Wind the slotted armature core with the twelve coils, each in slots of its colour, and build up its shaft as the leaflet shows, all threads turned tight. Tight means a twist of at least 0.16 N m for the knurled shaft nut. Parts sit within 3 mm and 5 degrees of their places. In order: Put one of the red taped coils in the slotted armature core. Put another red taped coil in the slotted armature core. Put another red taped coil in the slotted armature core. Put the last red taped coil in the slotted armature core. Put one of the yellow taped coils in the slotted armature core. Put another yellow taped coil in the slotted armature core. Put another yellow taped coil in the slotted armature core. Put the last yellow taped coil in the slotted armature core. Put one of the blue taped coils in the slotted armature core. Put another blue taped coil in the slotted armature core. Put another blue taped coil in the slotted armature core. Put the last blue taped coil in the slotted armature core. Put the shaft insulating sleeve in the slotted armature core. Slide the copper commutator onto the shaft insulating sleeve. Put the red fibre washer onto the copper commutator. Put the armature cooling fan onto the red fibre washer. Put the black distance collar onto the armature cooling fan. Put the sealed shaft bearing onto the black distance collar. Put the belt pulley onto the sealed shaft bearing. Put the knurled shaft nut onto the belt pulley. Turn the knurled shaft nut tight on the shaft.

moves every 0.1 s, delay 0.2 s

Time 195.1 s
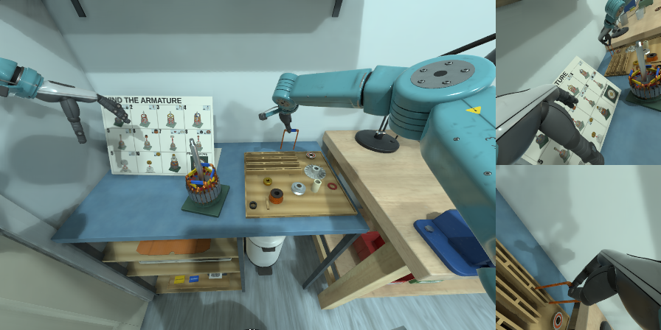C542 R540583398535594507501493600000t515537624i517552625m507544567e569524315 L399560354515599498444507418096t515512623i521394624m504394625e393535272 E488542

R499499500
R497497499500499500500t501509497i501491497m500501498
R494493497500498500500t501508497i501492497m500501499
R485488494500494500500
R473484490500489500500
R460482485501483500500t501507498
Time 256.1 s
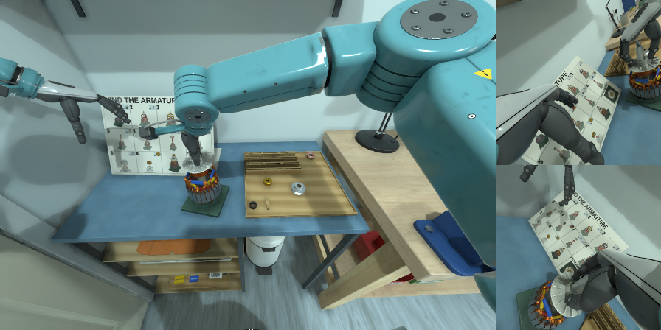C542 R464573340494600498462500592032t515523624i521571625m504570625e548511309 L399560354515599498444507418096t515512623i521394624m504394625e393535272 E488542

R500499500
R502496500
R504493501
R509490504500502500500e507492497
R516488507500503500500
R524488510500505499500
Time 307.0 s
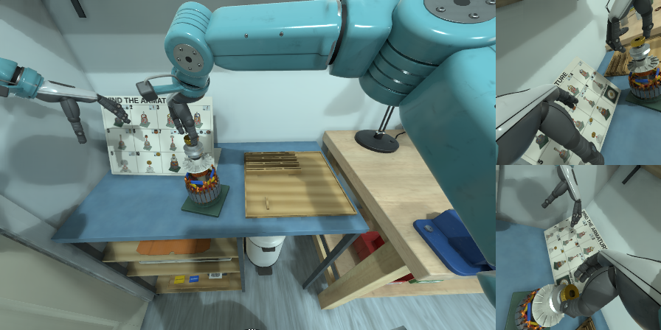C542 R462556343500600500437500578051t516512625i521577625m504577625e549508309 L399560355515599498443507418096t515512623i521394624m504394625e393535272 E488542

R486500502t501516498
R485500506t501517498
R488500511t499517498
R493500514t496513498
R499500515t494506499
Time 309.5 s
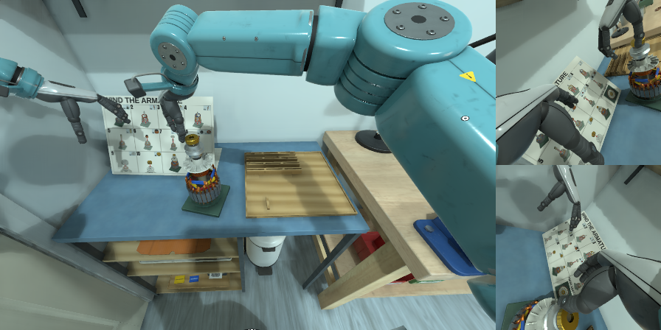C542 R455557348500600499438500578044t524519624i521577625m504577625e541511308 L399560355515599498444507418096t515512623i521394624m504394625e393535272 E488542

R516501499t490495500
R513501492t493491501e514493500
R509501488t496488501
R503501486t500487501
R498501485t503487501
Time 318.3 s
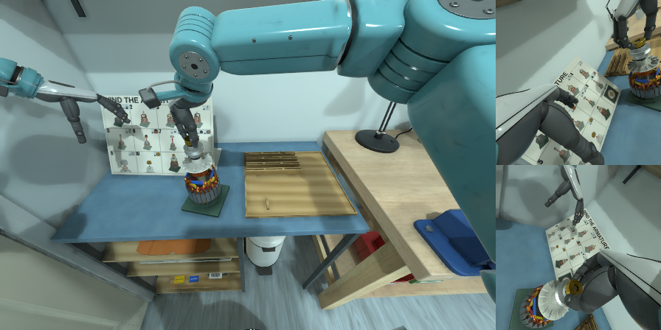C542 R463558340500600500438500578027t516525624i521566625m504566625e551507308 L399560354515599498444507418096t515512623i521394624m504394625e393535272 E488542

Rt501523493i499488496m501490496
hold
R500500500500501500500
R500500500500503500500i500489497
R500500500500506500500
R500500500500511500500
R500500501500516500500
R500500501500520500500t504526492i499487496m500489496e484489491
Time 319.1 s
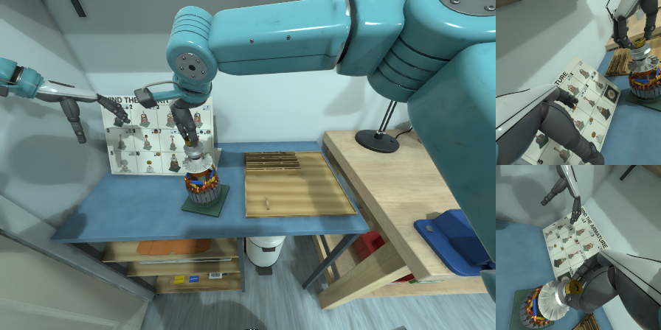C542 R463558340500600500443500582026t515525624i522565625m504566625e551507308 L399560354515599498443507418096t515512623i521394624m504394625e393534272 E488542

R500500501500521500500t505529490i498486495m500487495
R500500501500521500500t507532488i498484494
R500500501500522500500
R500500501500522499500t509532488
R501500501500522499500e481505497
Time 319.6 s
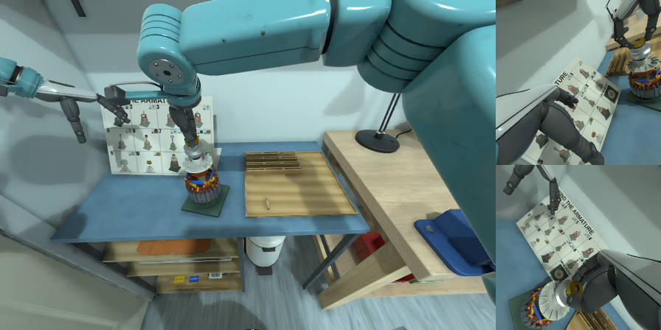C542 R463558340499600500475500597025t511525624i521564624m504566625e543503304 L399559354515599498444507418096t515512623i521394624m504394625e393534272 E488542

R501499501500521500500e483513502
R501500500500521500500e483515502
R501500500500521500500t511531488m501486494e481516501
R501499500501520500500e482513499
R502499500500516500500t514531489m500485494
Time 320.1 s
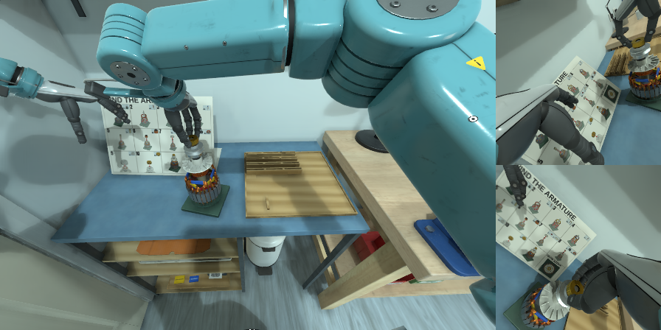C542 R463558340500600500513500599025t510526624i521564624m504567626e534507303 L399560354515599498444506418096t515512623i521394624m504394625e393535272 E488542

R502500500500511499500e488509499
R503500500500507499500t516532488m500484493
Rt508529488m501483493
Rt500524490m501483493
R504499496t493517493m500488496
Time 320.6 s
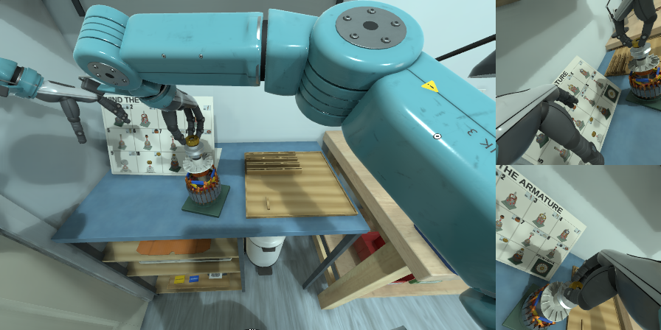C542 R463558341500600500533500594016t524533622i521561623m504567625e527512302 L399560354515599498444507418096t515512623i521394624m504394625e393534272 E488542

Rt491512495
Rt492508498i500487496m500487497
Rt493507497m501488496
Rt492500501i500492498m501491497
Rt490486506i499504501m501500499
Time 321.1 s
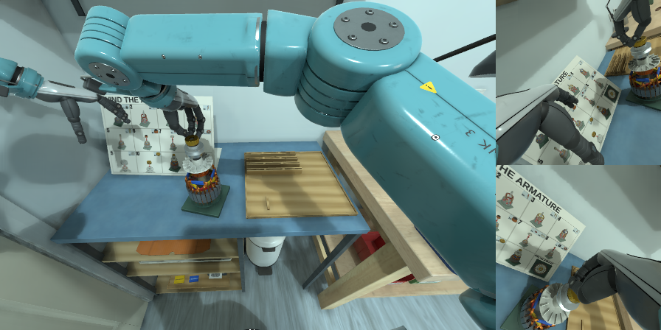C542 R463558341500600501534499594000t527551616i521557623m503563625e527512302 L399560354515599497444506418096t515512623i521394624m504394625e393534272 E488542

Rt491474508i500513502m500508500
Rt490470508i500515502m500509500
Rt487466507i500512501m500508500
Rt483464506i499505500m500503500
Rt480464505i499500500
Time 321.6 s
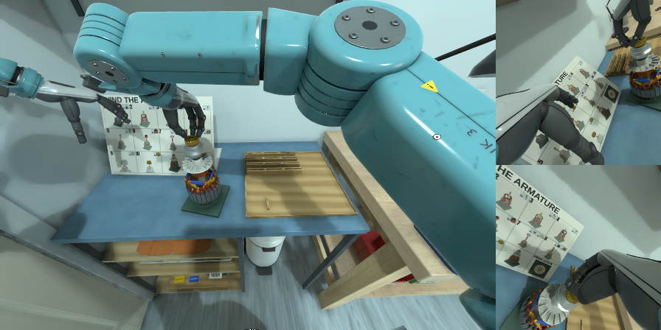C542 R463557342499600501535499594012t530543619i522569625m504570625e527512302 L399560354515599498444506418096t515512623i521394624m504394625e393535272 E488542

Rt483483500i500499500
R499500500500496500500t497505500
R499500500500493500500t503513500e507503505
R500500500500486500500t506512500
R500500500499478500500e523506512
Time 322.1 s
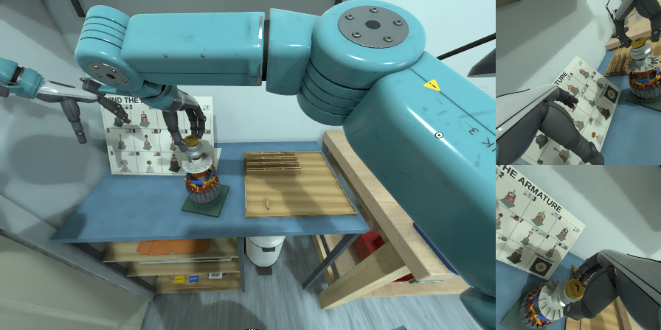C542 R463558340500600501531499595044t510513624i521571625m504572625e527512303 L399560354515599498443507418096t515512623i521394624m504394625e393535272 E488542

R500500500499472500500
R500500500500469500500
R500500500500468500500t500501500
R500500499500468501500
R500500500500470501500e526507508
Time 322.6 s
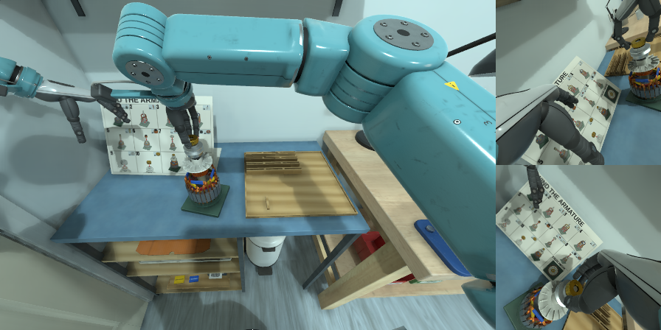C542 R463557340500600500486500599035t515522624i521571625m504572625e538514308 L399559354515599498443507418096t515512623i521394624m504394625e393534272 E488542

R501500500500472500500
R500499500500478500500
R500500500499485500500t500502500i500498500m500498500
R500501500499492500500t500505500i500495500m500495500
Rt500502500
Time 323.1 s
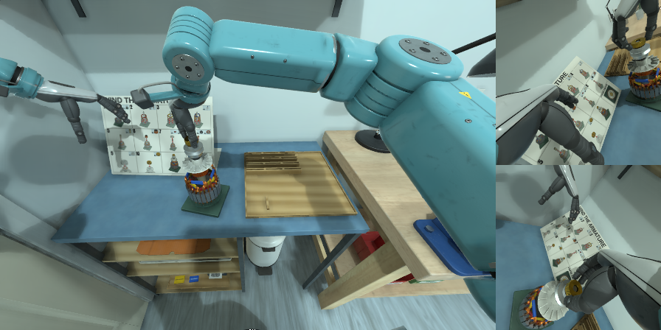C542 R463558340500600500441500581035t515522624i521571625m504571625e550518313 L399560354515599498444507418096t515512623i521394624m504394625e393535272 E488542

R500500500t500499500i500495500m500495500
Rt500499500i500495500m500498500
Rt500507499i500497500
Rt501521495i499491497m500496498
Rt503532489i499484493m500492496
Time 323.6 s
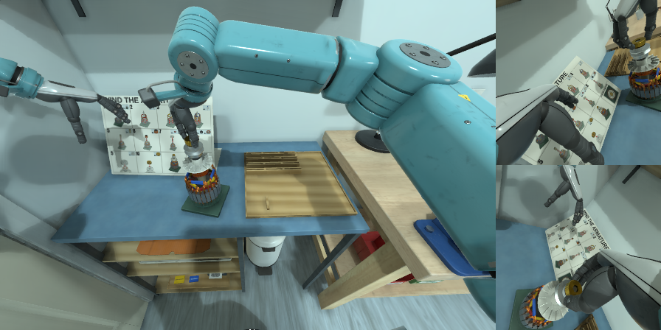C542 R463558340500600500438500578029t515521625i521565626m504567625e551519313 L399560354515599498444507418096t515512623i521394624m504394625e393535272 E488542

Rt503534487i499480492m500490496
Rt503534487m501488496
Ri499480493
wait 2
R500500501500503500500
R500500501500507500500
R500500501500512500500
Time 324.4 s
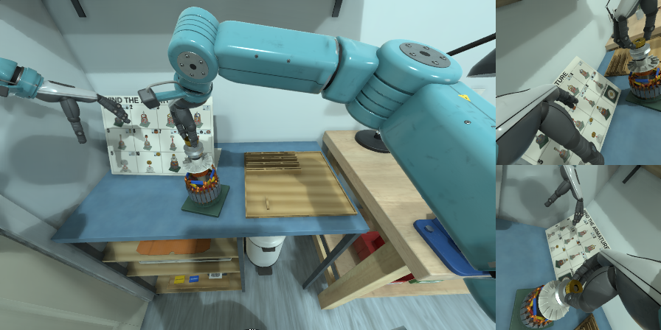C542 R463558340500600500438500578025t516526624i521565625m505566625e551519313 L399560354515599498444507418096t515512623i521394624m504394625e393535272 E488542

R500500501500516500500
R500500501500519500500e488490494
R500500502500521500500
R501500502500521500500t509533488m500487495
R502500502500522500500t512533488
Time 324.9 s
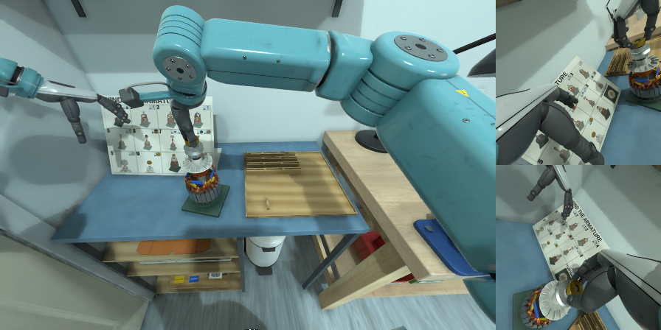C542 R463558340500600500457500590025t511526624i522564625m505567625e547517312 L399560354515599498444507418096t515512623i521394624m504394625e393535272 E488542

R502500502500522499500t515533487
R502500502500522499500
R503499502500522499500t519533487m500485494
R504499502500523499500t522533488
R505500502501522499500t513532488i497485494
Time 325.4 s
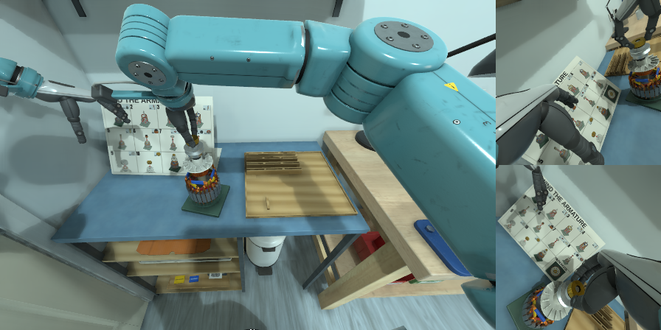C542 R463558340500600500492500600023t504527623i523562625m505568626e538514309 L399560354515599498444507418096t515512623i521394624m504394625e393534272 E488542

R506499500500520500500t499521492i498485494m500480492
R505499497500515500500t494511495i499486494m500487496e486496493
R504499495499510499500e490496494
R504499494499506499500t494512495i500485494m499487496e495499497
Rt494513494m499486495
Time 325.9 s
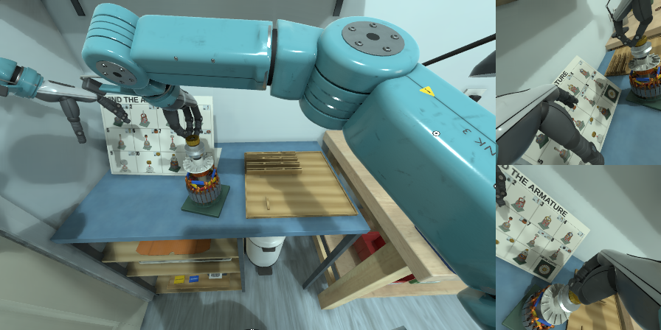C542 R463558341499600501527500596000t525548618i520555623m505563625e529514304 L399560354515599498444506418096t515512623i521394624m504394625e393534272 E488542

Ri499484493m499485495
R504500494t495514493i498483492m500484494
Rt496513494i498483493m500486495
R503501495t495506498i500489496m500488496
R502501495499500499500t493492504i503498500m499495498
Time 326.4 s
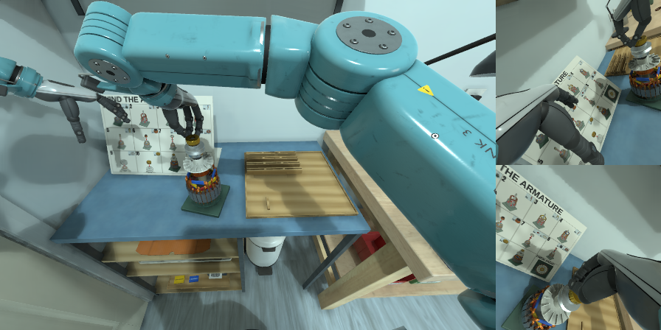C542 R463557341499600501531499595000t525549618i521555624m505564626e528514303 L399560354515599498443506418096t515512623i521394624m504394625e393534271 E488542

R502501496t491482506i501507501m499499499
R501500497t490480506i500508501m499500499
R500501498t488477506i500508501
R498501498t486475506
R497501499t484474505i500501501
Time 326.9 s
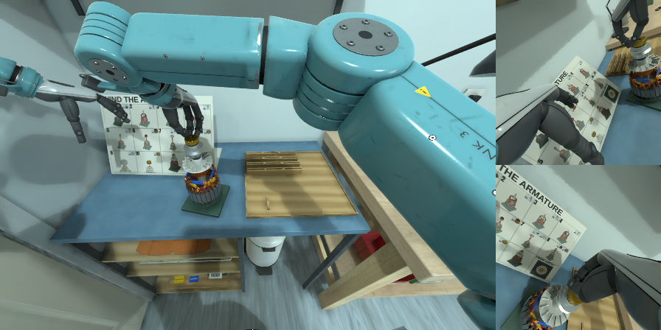C542 R462557342499600501532499595000t526547620i521559625m504563626e527514303 L399560354515599498444506418096t515512623i521394624m504394625e393534272 E488542

R497501500t482474504
R496501499t482474503
R495499499t483475502
R496494498t484475501
R497490497t486477500
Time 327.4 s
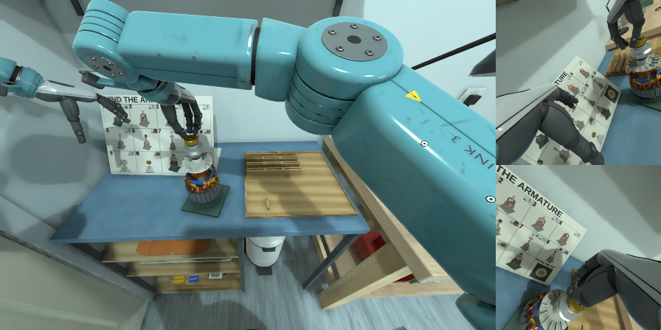C542 R461557345500600501532499595012t518536623i521563626m504563625e524515302 L399560354515599498444506418096t515512623i521394624m504394625e393534272 E488542

R499485498t490486499
R500485500t505506500
R500489499t511516500
R501493498t511517500
R501496499t507512500
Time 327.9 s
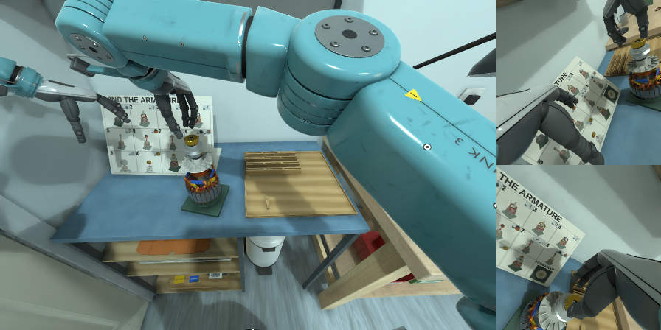C542 R459551345500600500532500595035t503513624i521563626m504563625e521513300 L399559354515599498443507418096t515512623i521394624m504394625e393534272 E488542

hold
hold
hold
R500499499
hold
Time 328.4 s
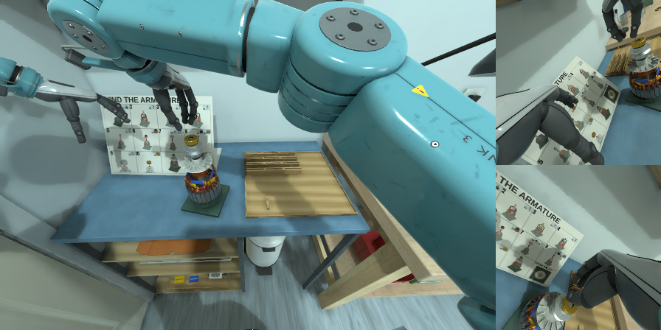C542 R460549345500600500531500595017t515531625i521563626m504563625e521512299 L399559354515599498443507418096t515512623i521394624m504394625e393534272 E488542

R500500500
hold
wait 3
R505499500t500495500i500505500m500504500
R511498499t500489500i500510500m500510500
R520496497t500485500i500515500m500515500
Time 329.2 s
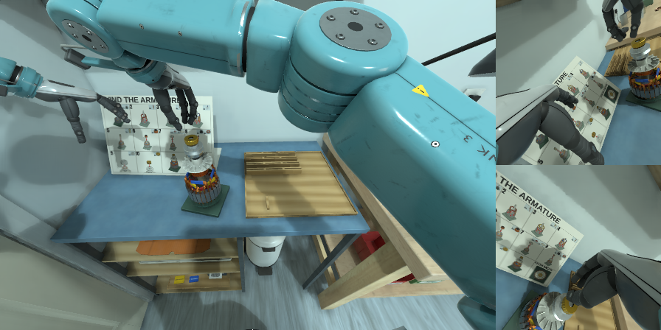C542 R460549344500600500531500595017t515531625i521563626m504563625e521512299 L399559354515599498444507418096t515512623i521394624m504394625e393534272 E488542

R526494496t500487499e532489510
R534493495m500507500
R539492495t500497500
R541491494e542485505
R540491494e541481499
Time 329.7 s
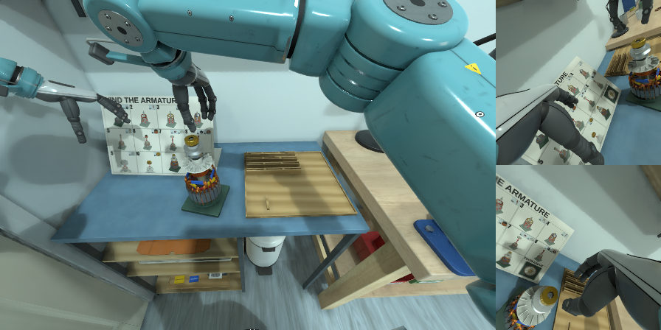C542 R473547343500600501531499595048t515515624i521578626m504578625e535508305 L399560354515599498444507418096t515512623i521394624m504394625e393534272 E488542

R536492495
R530493496e530491498
R521495497e520491496
R513497498e512491495
R507499499
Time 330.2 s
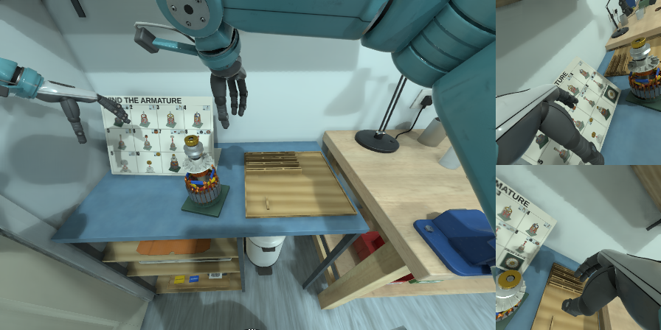C542 R492543340499600501531500595049t515515625i521578626m504579625e555502306 L399560354515599498444507418096t515512623i521394624m504394625e393535272 E488542

hold
hold
hold
R500500500
hold
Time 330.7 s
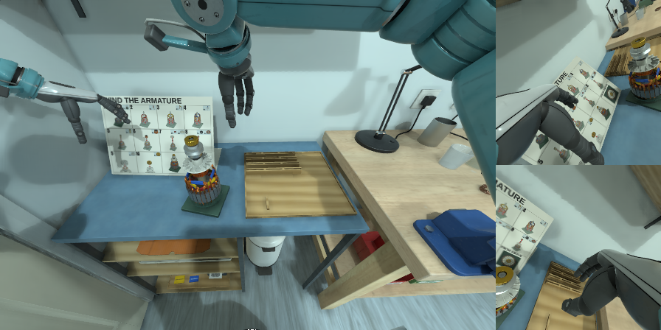C542 R494542340500600500531500595049t515515625i521578626m504579625e559500304 L399560355515599498444506418096t515512623i521394624m504394625e393535272 E488542

hold
hold
hold
hold
hold
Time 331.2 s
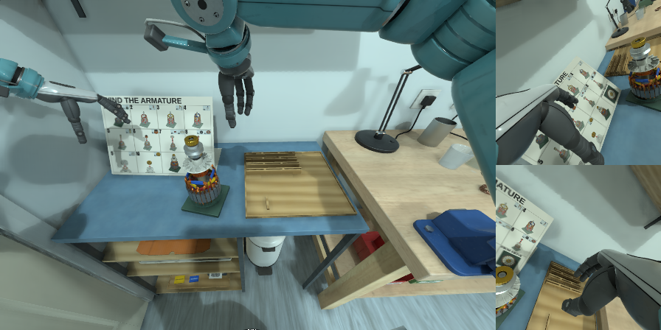C542 R494542340500600500531500595049t515515625i521578626m504579625e559500304 L399560355515599498443507418096t515512623i521394624m504394625e393535272 E488542

done
